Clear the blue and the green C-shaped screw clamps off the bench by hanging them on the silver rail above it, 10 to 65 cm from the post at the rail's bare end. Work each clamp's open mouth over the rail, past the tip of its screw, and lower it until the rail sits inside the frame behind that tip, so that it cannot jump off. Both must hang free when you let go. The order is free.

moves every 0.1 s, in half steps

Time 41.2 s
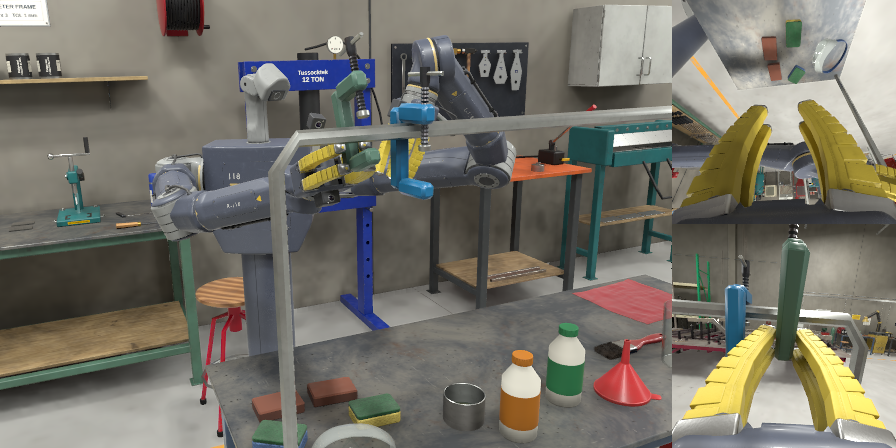C515 R506526454539464415409502458020e414569553 L526548534465593487537501407038e589552589

R515500471502500502500
R512508479510500505500
R507514487515500507500
R503518494521500510500
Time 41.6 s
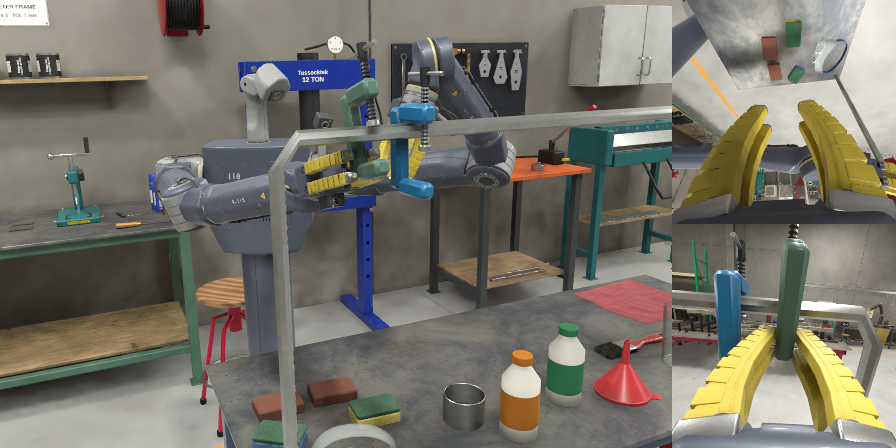C515 R508529449540473413409502458019e420565555 L526548534465593487537501407038e589552589

R498520498523500512500
R498516504523500512500
R499516506521500510500e484468499
R499512506517500508500e488474499
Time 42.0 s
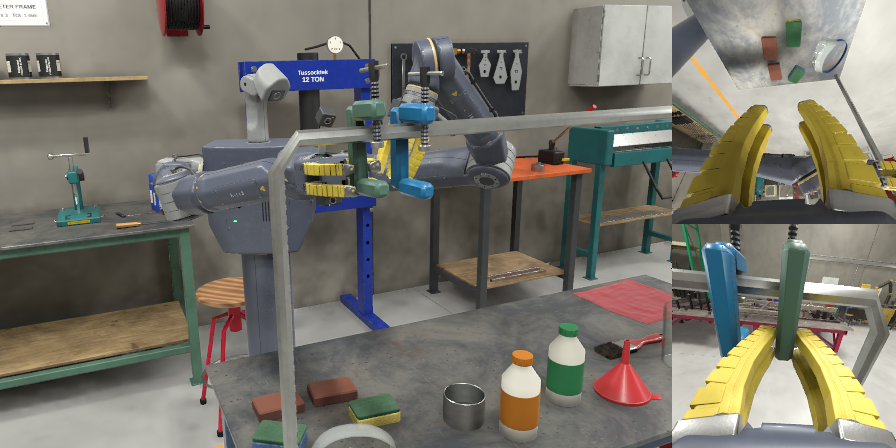C515 R508534450541491409409501458019e417559554 L526548534465593487537501407038e589552589

R497510506512500505500e488484499
R498504504
R500500502500500500500
R500500500
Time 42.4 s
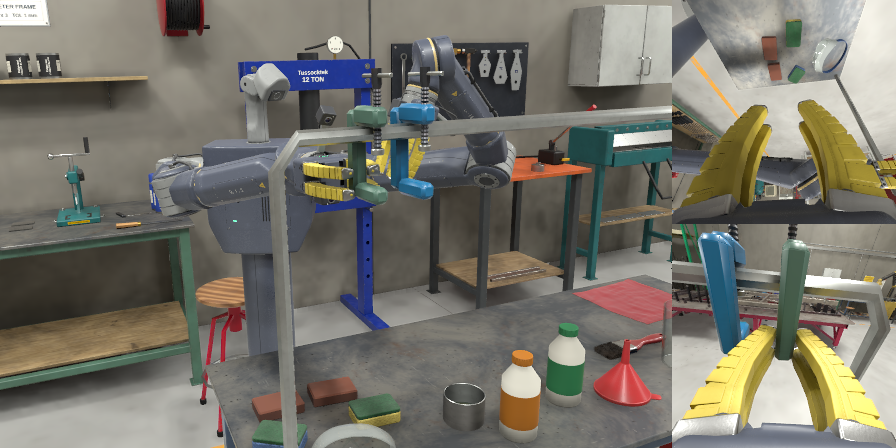C515 R508535450542495409409501458019e415557554 L526548534465593487537501407038e589552589

hold
R500496500
hold
hold
hold
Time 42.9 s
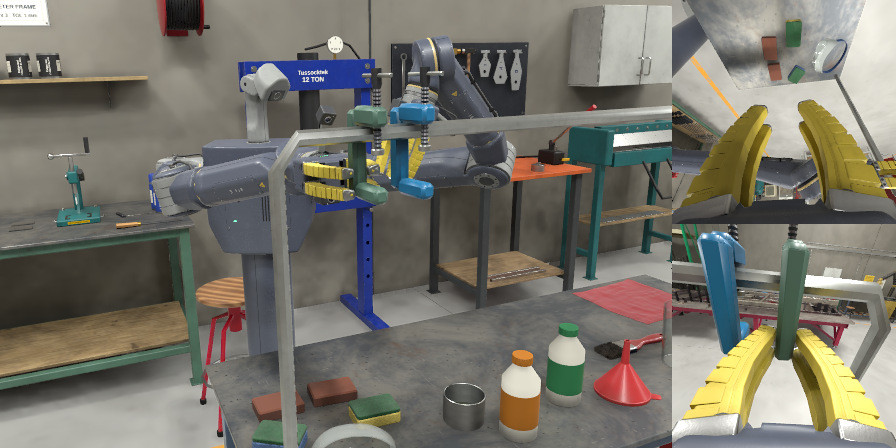C515 R508535450542496409409501458019e415557554 L526548534465593487537501407038e589552589

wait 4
R500496500500500500519
R500500500
hold
hold
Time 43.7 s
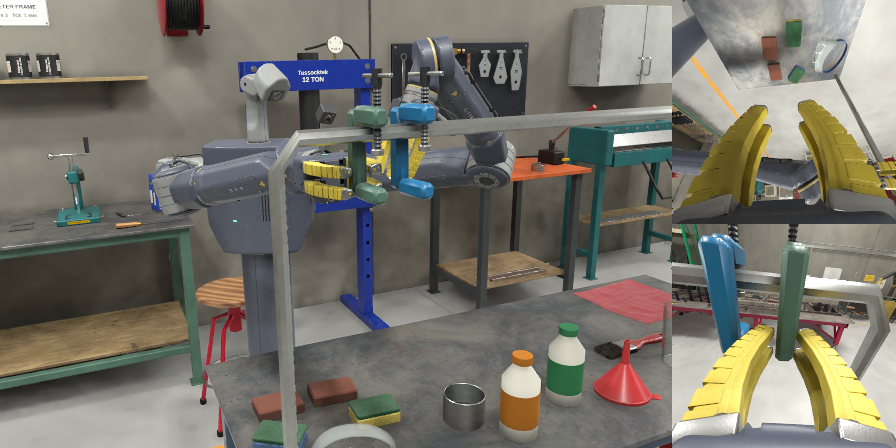C515 R508534451542496409409501458033e415556554 L526548534465593487537501407038e589552589

hold
R500502500
hold
hold
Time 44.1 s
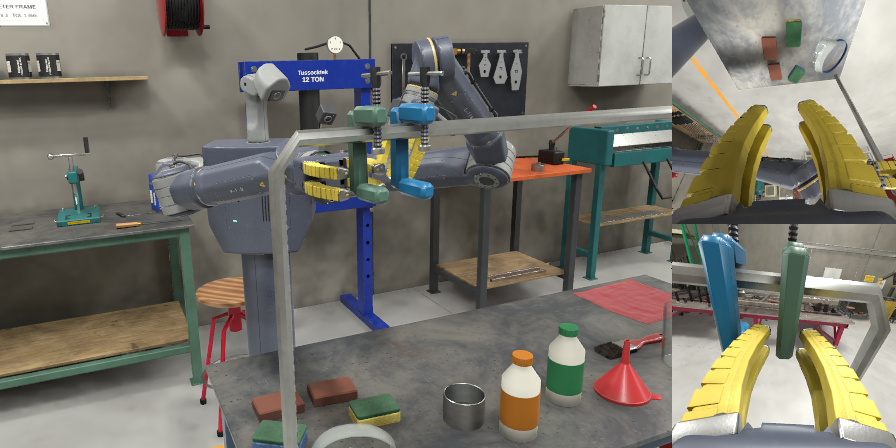C515 R508534451542496409409501458036e415557554 L526548534465593487537501407038e589552589

hold
hold
hold
R500502500
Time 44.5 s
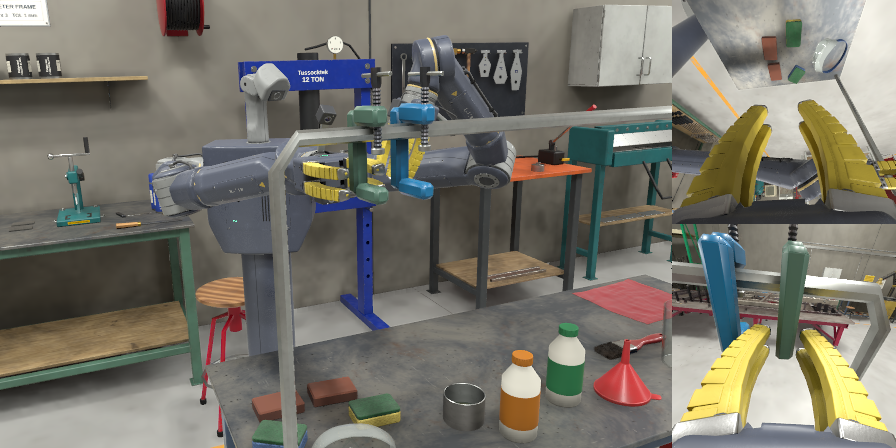C515 R508535450542496409409501458036e415557554 L526548534465593487537501407038e589552589

hold
hold
R498500502500500500523 L500500500500500500522
R492502517
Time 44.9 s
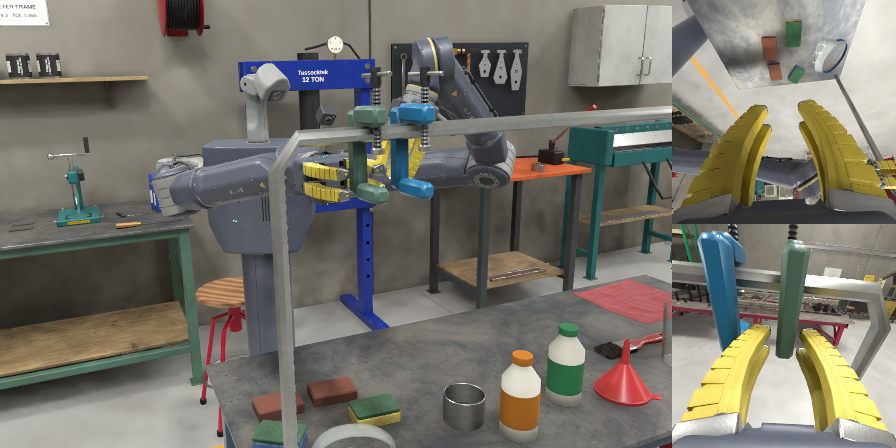C515 R508535451542496409409501458036e415557554 L526548534465593487537501407038e589552589

R483504537
R470506560
R463504577e421530481
R460504585e423528485
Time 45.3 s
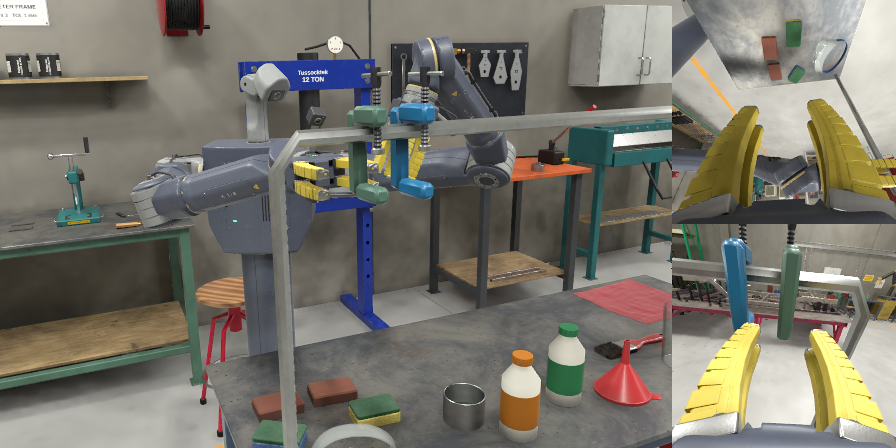C515 R502536462542496409409501458060e403562550 L526548534465593487537501407060e589552589

R462504583e433526490
R469504569e450524493
R477502552e466516497
R487502529
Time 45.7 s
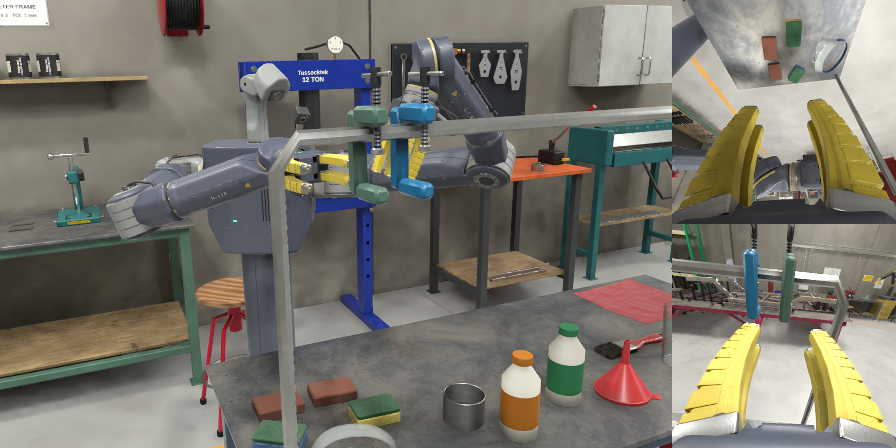C515 R496536476542495409409501458060e392567549 L526548534465593487537501407060e589552589

hold
R500500500
hold
hold
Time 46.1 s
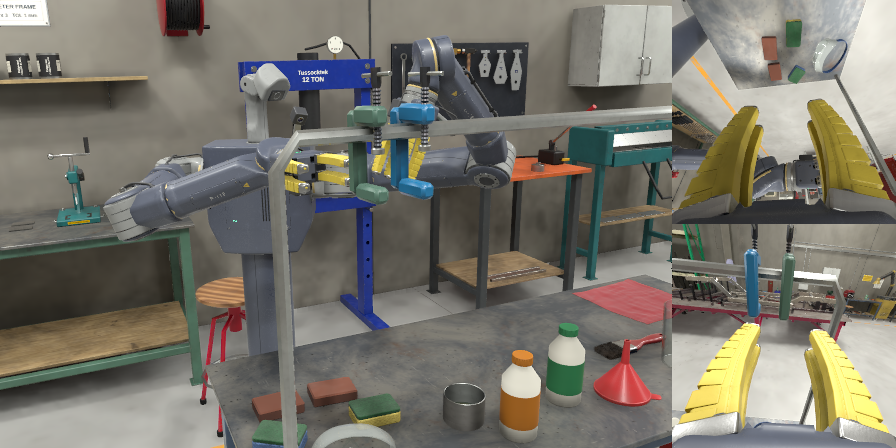C515 R495537478542496409409501458060e391567549 L526548534465593487537501407060e589552589

hold
hold
hold
hold
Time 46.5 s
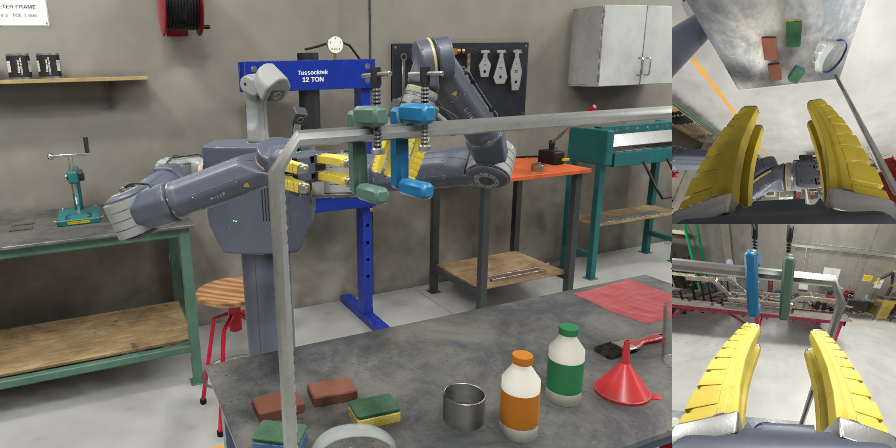C515 R495537478542496409409501458060e391567549 L526548534465593487537501407060e589552589

done
